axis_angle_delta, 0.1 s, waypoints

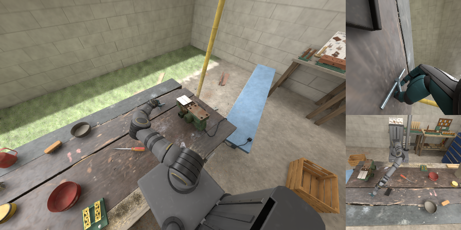R 626 -241 812, -11 -62 -77, 97 -24 5, 8, tips 12 24 104, 13 54 105, 5 36 63. Base. Head -38 52. Camera 0 112 1560, 49 -39 -78, -62 -78 0

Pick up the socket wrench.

position: -0.1 -0.2 -0.2; gripper: 0.6; thumb: 0.1 0.3 0.0; index: 0.0 -0.2 0.0; middle: 0.0 0.0 0.0
base: 0.0 0.0 0.0
head: 0.1 0.0
